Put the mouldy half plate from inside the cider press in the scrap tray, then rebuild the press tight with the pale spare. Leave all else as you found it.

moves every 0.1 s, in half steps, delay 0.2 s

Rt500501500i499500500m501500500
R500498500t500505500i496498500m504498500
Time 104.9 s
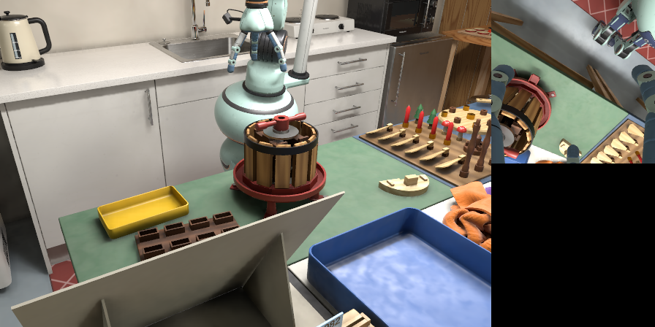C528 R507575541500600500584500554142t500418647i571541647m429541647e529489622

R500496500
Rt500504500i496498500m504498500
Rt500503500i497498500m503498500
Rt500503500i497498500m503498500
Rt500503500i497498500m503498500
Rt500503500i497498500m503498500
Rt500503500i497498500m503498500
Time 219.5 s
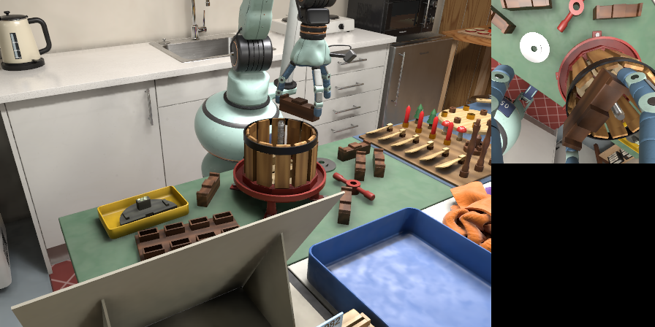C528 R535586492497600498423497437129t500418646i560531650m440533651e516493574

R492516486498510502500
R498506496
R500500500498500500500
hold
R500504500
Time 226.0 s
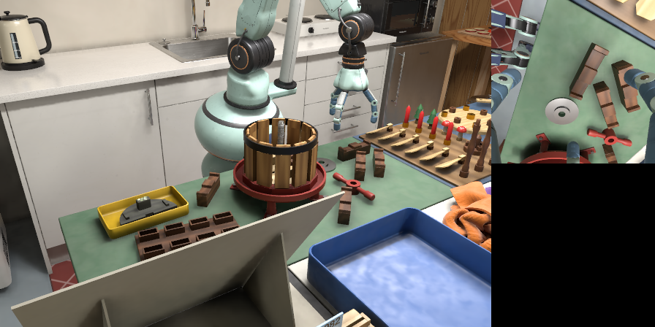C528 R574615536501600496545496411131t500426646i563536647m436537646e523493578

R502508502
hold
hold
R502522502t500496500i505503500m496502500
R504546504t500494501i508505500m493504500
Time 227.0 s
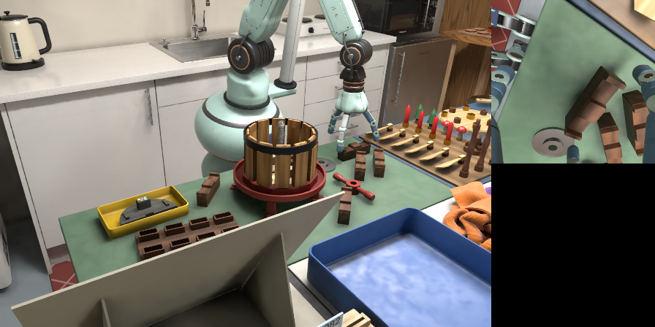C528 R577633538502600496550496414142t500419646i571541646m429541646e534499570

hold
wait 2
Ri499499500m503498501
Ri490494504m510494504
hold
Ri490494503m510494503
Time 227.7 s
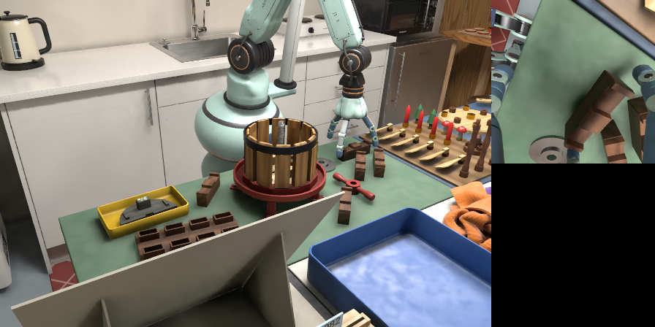C528 R577636538502600496550495414142t500418646i571541647m430541646e537501568

Ri490494503m510494503
Ri490494502m510494502
Ri489495502m511495502
hold
Ri490498502m511498502
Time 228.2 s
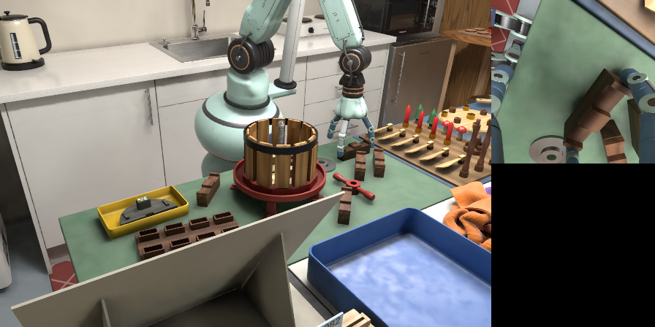C528 R577636538502600496550495414131t500418647i561533650m440533650e537501568

hold
hold
R500478500
R498450498
R492418490500494500500
R482398482500488500500
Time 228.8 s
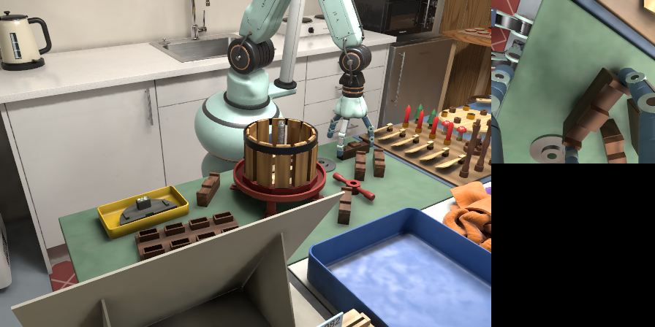C528 R577634538502600496550496414129t500418647i560532651m441532651e535500569

R469392469500480500500
R457396457500472502500
R449400449500466502500
R443408445500462500500
R438412438500458500500
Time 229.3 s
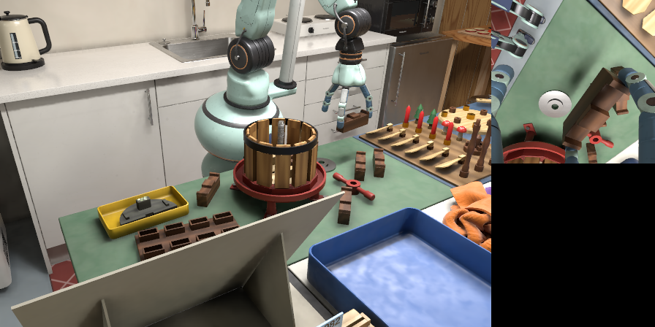C528 R570607532503600496562495422129t500418647i560532651m441532651e518492581

R436418434500456502500
R432424430500456502500
R430428428500454502500
R426434426500452502500
R422440424500450502500
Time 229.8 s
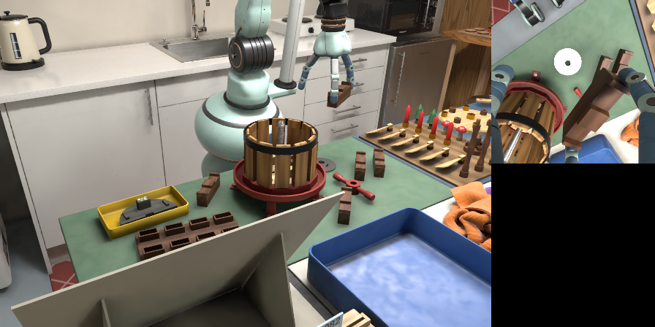C528 R553584516505600498588495452129t500418647i560532651m441532651e512490588

R420448420498446502500
R418458418498444502500
R414472416500444502500
R412490414500444502500
R416522416498446500500
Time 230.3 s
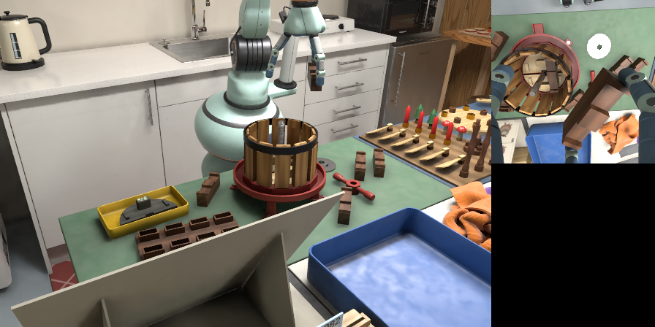C528 R532567495505600500600495500129t500418647i560532651m441532651e513491579

R424552426498450500500
R445578447498462502500
R467594467500476502500
R482582484
R494558494498496502500
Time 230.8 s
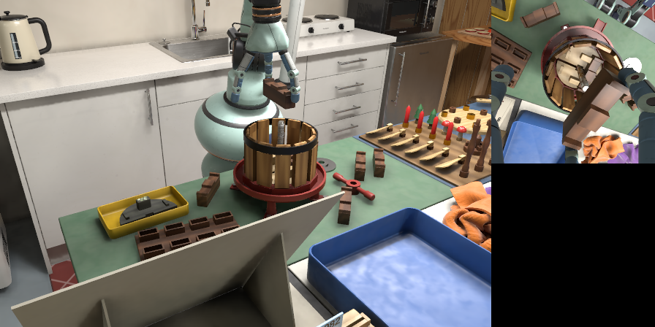C528 R511575475505600502589495545129t500418647i560532651m441532651e511498559

R500530500
hold
R500500500
hold
R500504500
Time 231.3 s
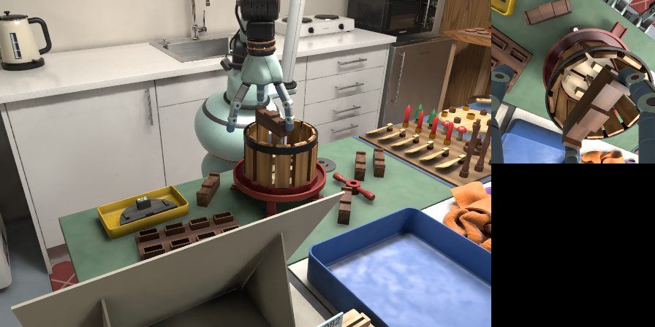C528 R509589473503600502586496550129t500418647i560532651m441532651e510501554

R500524500
R500548498
R498564494498498502500
R494574494
R494574496
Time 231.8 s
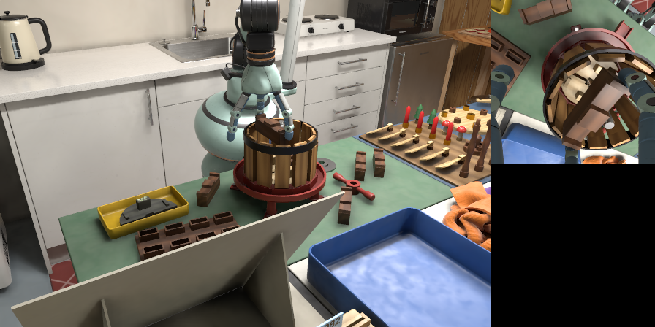C528 R509596472503600502586496550129t500418647i560532651m441532651e510502552

R494572498
R500558500
R506540504
R504520504
hold
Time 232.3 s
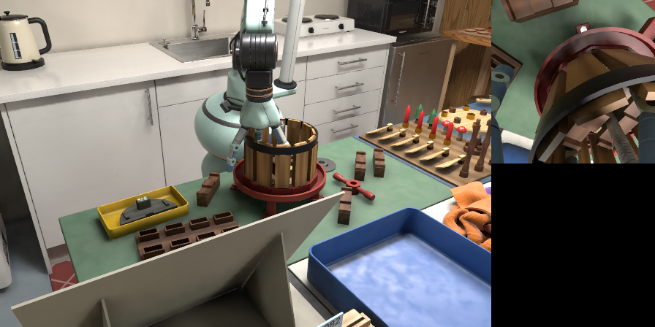C528 R508614472503600501586497551129t500418647i560532651m441532651e510507545

R500500500
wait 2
R500504500
R500508500
R500510500
R500510500
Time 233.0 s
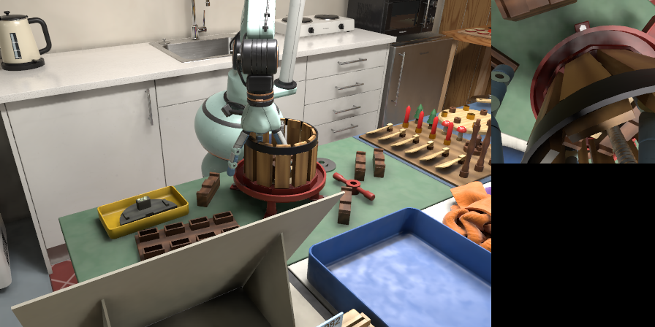C528 R508616472502600501586497551129t500418647i560532651m441532651e511507544

R500510500
R500510500
R500498500
hold
hold
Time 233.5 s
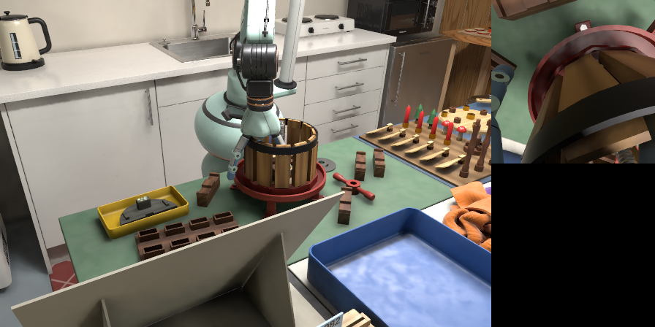C528 R508619472503600501586497551129t500418647i561532651m441532651e511508543

hold
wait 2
Ri503502500m497502500
Ri502501500
Ri502501500
Ri502501500m497502500
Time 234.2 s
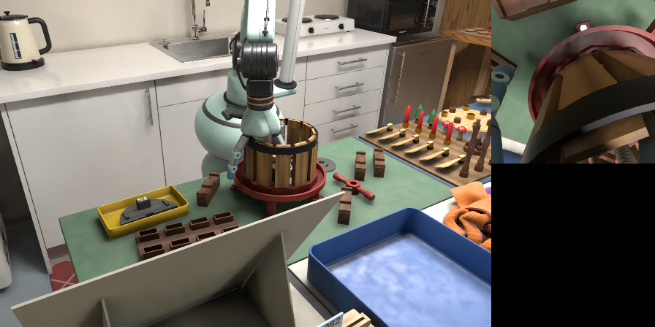C528 R508618472502600501586497551132t500418647i562533651m439532651e511508543

Ri502502498m497503498
Ri503504498m497503498
Ri503504498m497504498
Ri503503497m497503497
Ri503503497m497503497
Ri502502498m497502497
Ri499500499m499501498
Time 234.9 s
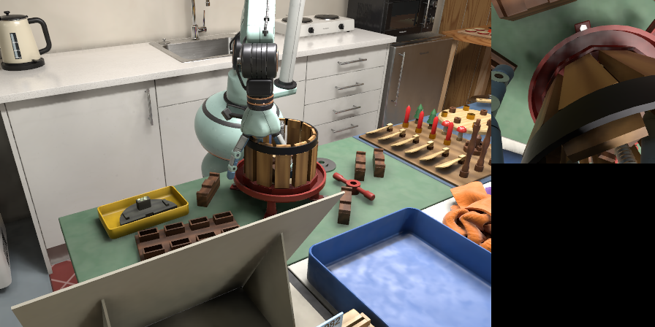C528 R508618472503600501586497551140t500418646i566537648m434537649e511508543

Ri497499500m499501498
hold
R500496500t500506500i498499500m502499500
R500478500
R500454500t500506500
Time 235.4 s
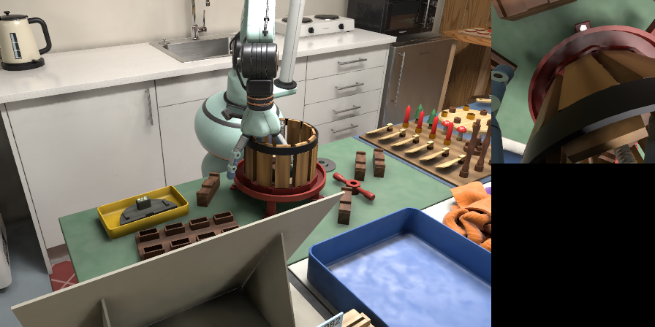C528 R508618472502600501586497551139t500418646i565538647m434538646e511508543

R500428500t500501500i499499500m503498501
R500414500t500504501i493496501m508495502
R500412500t500502500i501500500m500499500
R504416502t500504501i496497501m504498501
R526430513502508500500t500500499i503502499m496502499
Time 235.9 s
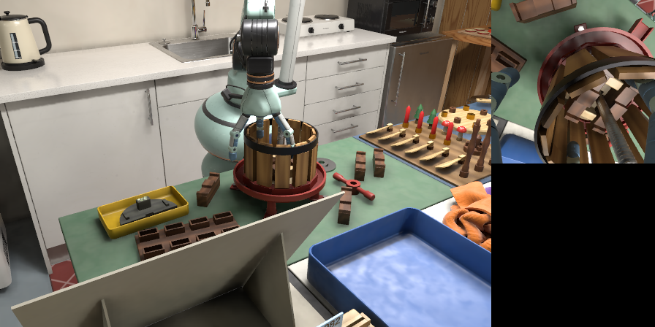C528 R508604472502600501586497551130t500425647i562536647m438536647e510504549

R551448525502516500500
R577464542500522500500i503502499
R595480554500528500500
R605492559500530500500
R607500557502530498500
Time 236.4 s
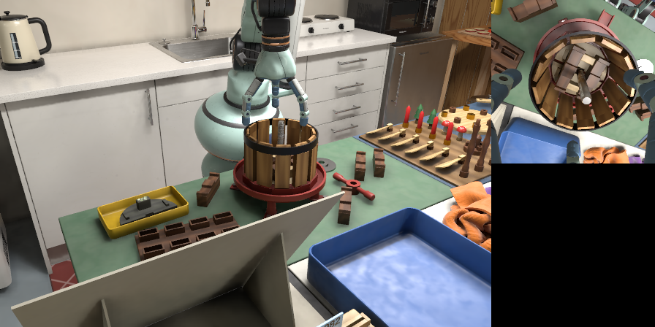C528 R519587478502600501591497541130t500427646i563536647m437536647e513498560

R605508557502530498500
R605514557500530498500
R605522557500530498500
R605530559500530498500
R599538555500530498500
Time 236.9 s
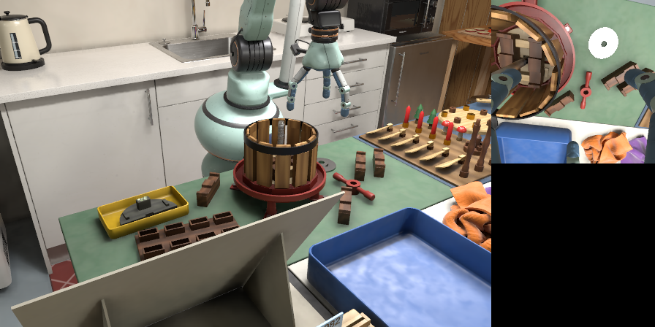C528 R547587494502600500599498514131t500427646i563537646m436536647e518495570

R597546553502528496500
R591560550502526496500
R585572546500524498500
R569584538500520498500
R549590527500514498500
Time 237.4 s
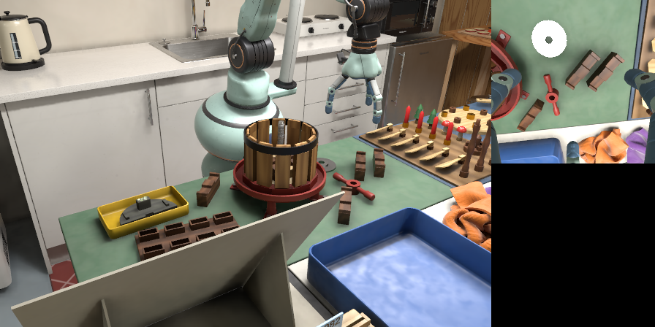C528 R574598509504600499599496486131t500427646i563537646m436536647e525496570

R526576515500508498500
R510554506500504498500
R502528502
hold
hold
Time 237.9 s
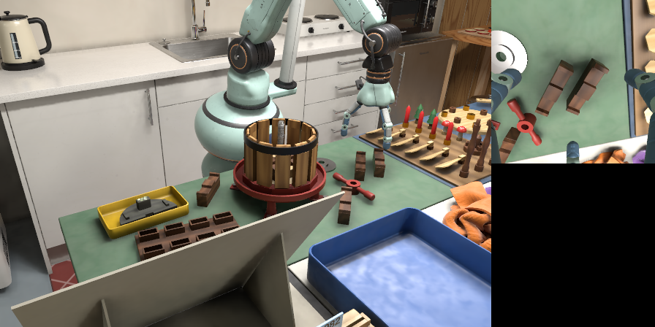C528 R586618515504600499597496474131t500427646i563537646m436536647e536502563

R500500500
R500504500t500495500i504502500m496503500
R500522498500498500500t500494501i508504500m493505500
R500544496500496500500t500494501i507504500
R500560498500496500500t500496500
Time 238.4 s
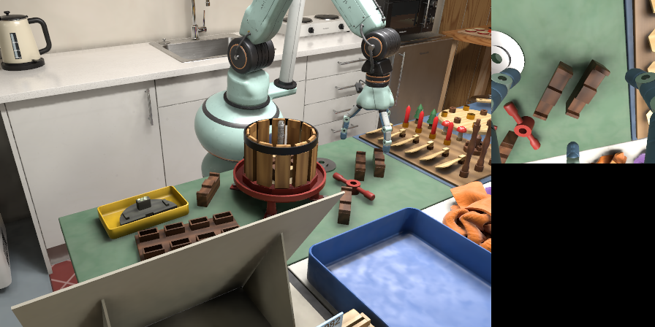C528 R586620515504600499597495474136t500424646i565538646m434538647e536502563

R500564498500496500500m499500500
R498550500
R500532500t500499500
R500516500
hold
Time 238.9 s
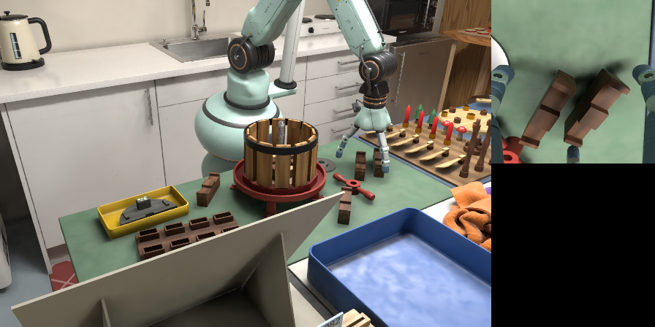C528 R586635514504600499597496477142t500418646i571541646m429541646e542508557

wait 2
Ri498499500m502499500
Ri490494504m510494504
Ri490494504m510494504
Ri490494503m510494503
Ri490494503m510494503
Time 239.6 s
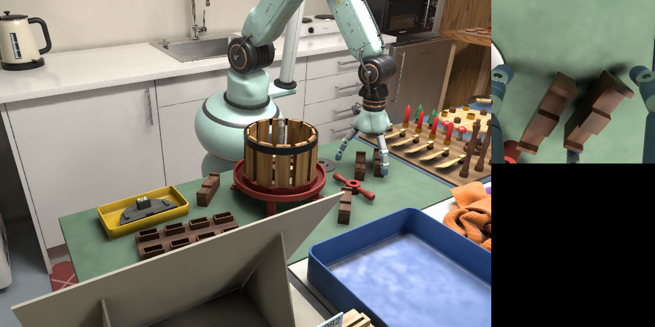C528 R586636514504600499597496477141t500418647i566538648m434538648e542509556

Ri490494502m510494502
Ri489495502m511495502
Ri489497502m511497502
Rm511499502
Ri490499502
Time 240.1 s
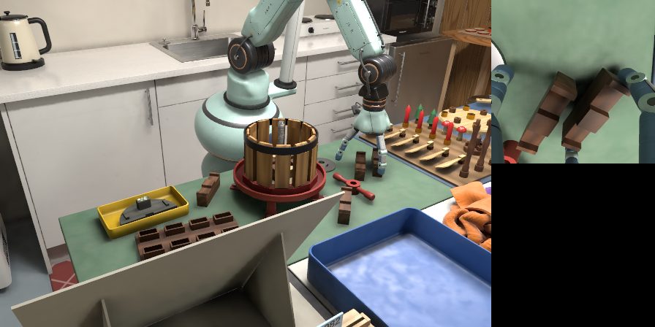C528 R586636514504600499597496477129t500418647i560532650m440532650e542509556

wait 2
R500474500
R500444500
R492414496500504500500
R480392491500508500500
R456386485500514500500
R437392478500520500500
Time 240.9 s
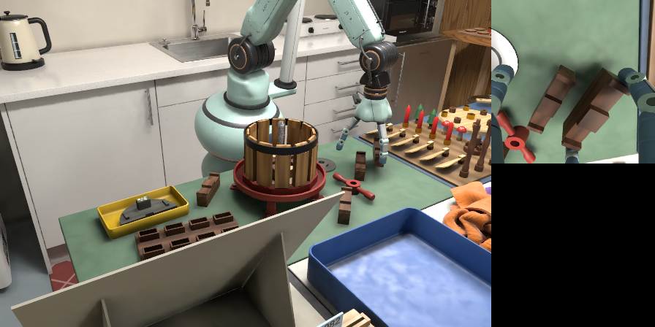C528 R585625514504600499597496476130t500418647i560532651m440532651e538504561

R421404474500526500500
R409416470502530502500
R399426465502532502500
R395434463500534502500
R389442463500536502500
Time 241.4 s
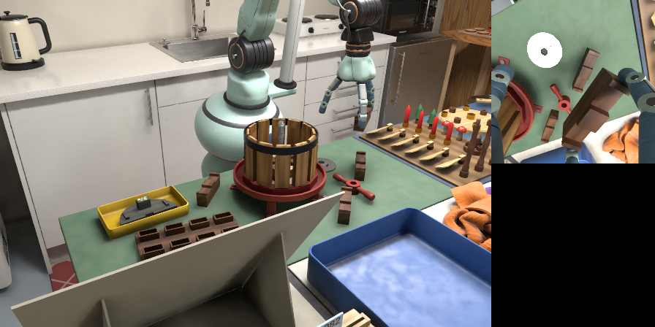C528 R567597508504600498590495457130t500418647i560532651m440532651e522494573

R383452461500538502500
R379464459500540502500
R379476457500540502500
R383500459500538502500
R395522465500534502500
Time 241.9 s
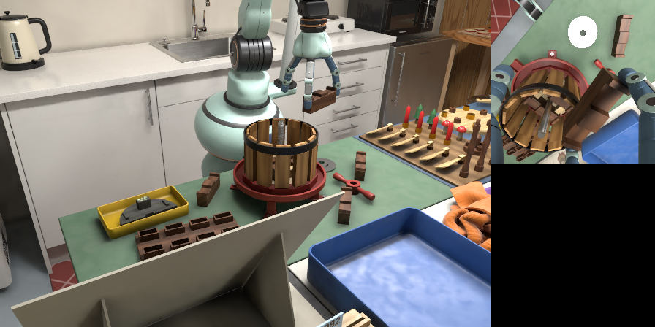C528 R537582498504600497570495429130t500418647i560532651m440532651e514491579

R431538476498522502500
R464544487498512502500
R488530496
hold
hold
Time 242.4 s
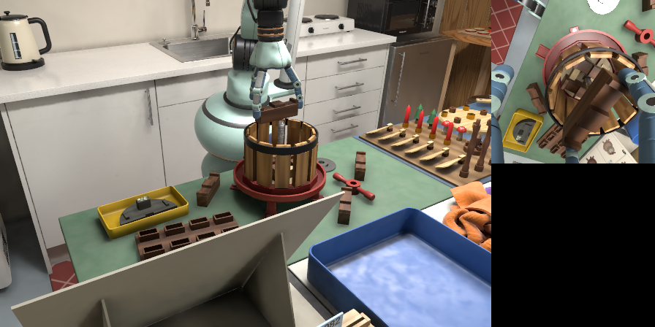C528 R514587491503600496550495414130t500418647i560532651m440532651e512493573

hold
R500522500502500502500
R500546500
R498564500502500502500
R498572504
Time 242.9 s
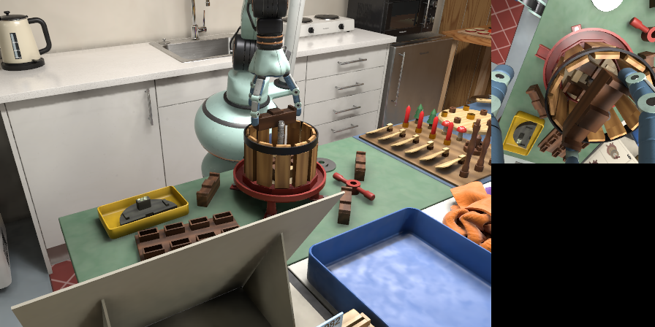C528 R514592491502600497550497413130t500418647i560532651m440532651e512493572

R498564506502500500500
R496548504
R498526502
hold
R500500502
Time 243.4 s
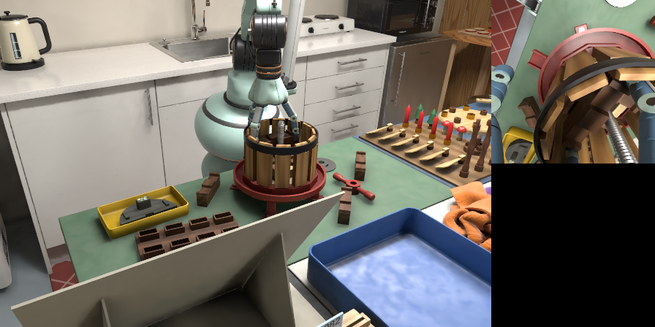C528 R513608491501600499550498413130t500418647i560532651m440532651e513496564

hold
hold
R500504500
R500508500
R500510500
R500510500
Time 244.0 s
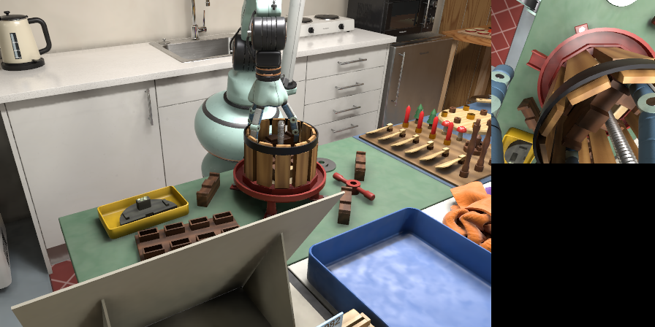C528 R513609491501600498550498413130t500418647i560532651m440532651e513496563

R500512500
R500510500
R500498500
hold
hold
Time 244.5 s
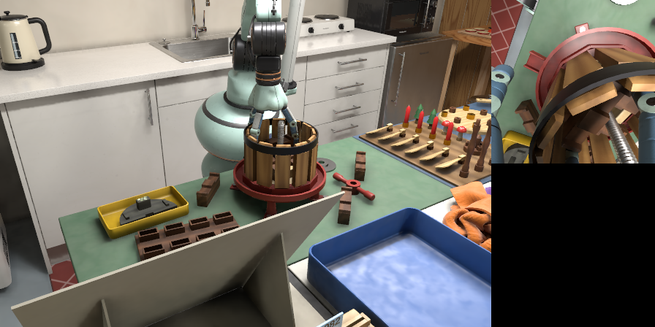C528 R513611491501600498550498413130t500418647i560532651m440532651e513497562

hold
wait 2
Ri503502500m497502500
Ri502501500
Ri502501500
Ri502501500m497502500
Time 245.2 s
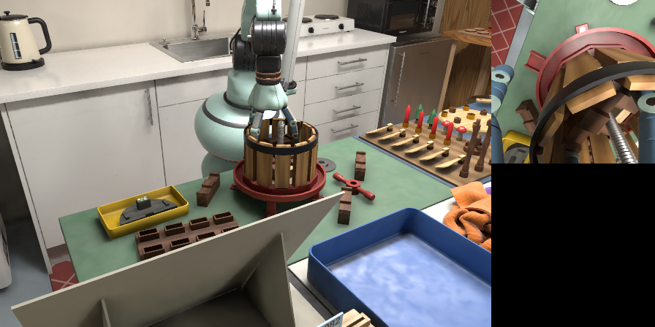C528 R513611491501600498550498413131t500418647i561532651m440533651e513497562

Ri502502498m498502498
Ri503504498m497503498
Ri503504498m497503498
Ri503503497m497503497
Ri503503497m497503497
Ri502502498
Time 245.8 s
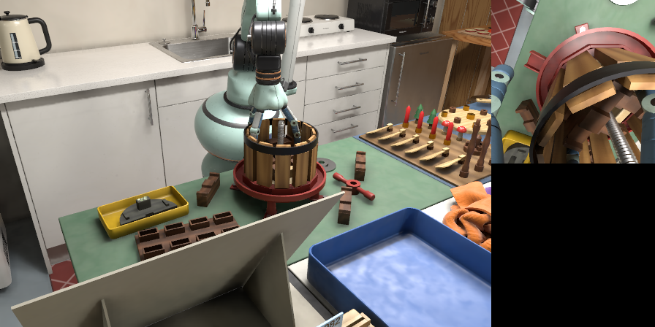C528 R513611491501600498550498413140t500418647i566537649m434537649e513497562

Ri499500499m501500499
Ri497498500m501499500
Rm502498500
R500496500t500506500i498499500m502498500
R500476500
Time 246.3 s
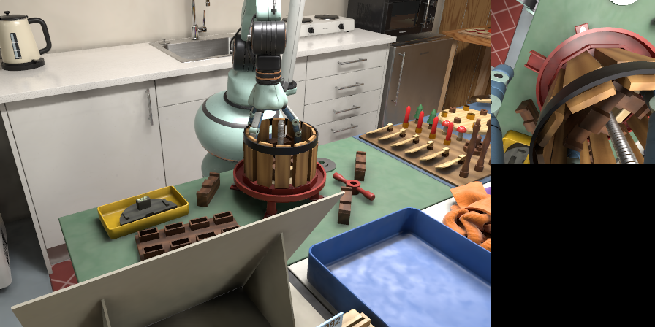C528 R513611491501600498550498413140t500418647i565537647m434538647e513497562

R500450500t500505500
R500426500t500503500
R506414500500506500500t500504501i494496501m506497501
R530420505500528500500t500502500i500500499m501500500
R560436512500554500500t500504500i495497501m505497501
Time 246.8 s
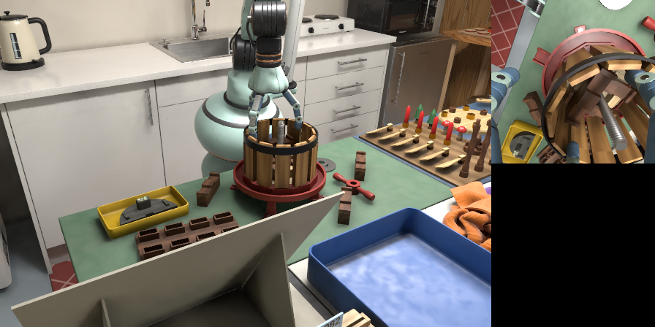C528 R513598491501600498549498413132t500425647i564537647m436537647e512495568

R584464516500576500500t500500499i503502499m497502499
R598488519500590500500
R606506521498598500500
R606518521498598500500i502501500
R606528521498598498500
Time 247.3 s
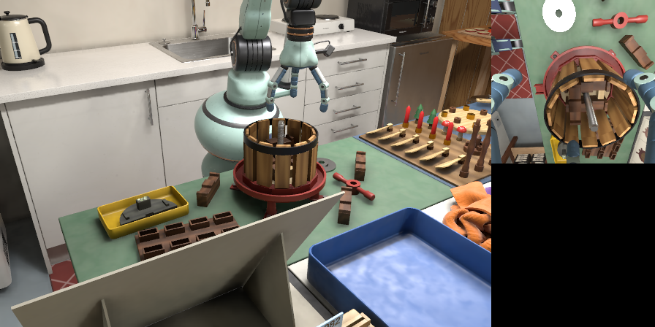C528 R533587495499600497488497401129t500427646i562536646m437536647e514492575

R606534521498598498500
R604542521500598500500
R604550521500598500500
R604560521498596498500
R600568521498592498500
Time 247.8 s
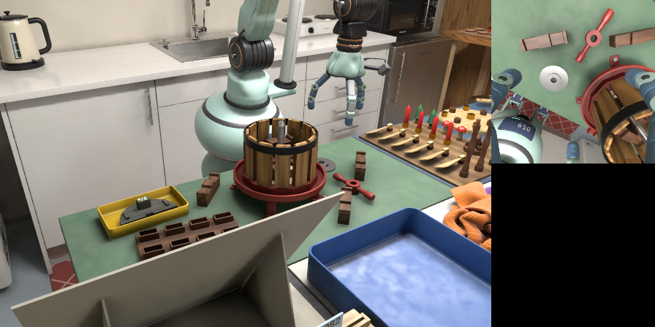C528 R562595501496600499413496451131t500427646i564537647m436537646e522495570

R586576518500580500500
R566578512500564500500
R540566507500540498500
R518548504498518498500
R506528502498508498500
